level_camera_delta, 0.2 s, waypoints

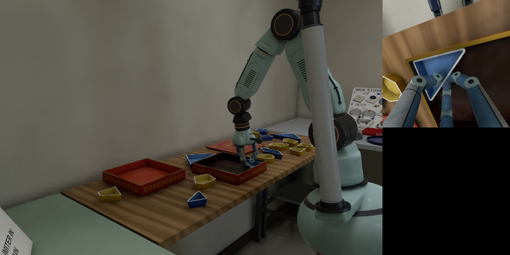R 229 415 1278, 16 99 2, -98 16 -6, 0, tips 0 -9 146, 5 4 146, -5 4 145. Base. Camera 447, 0 20 98, 100 0 0

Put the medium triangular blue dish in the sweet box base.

R500500500t500506497i493496496m506496496
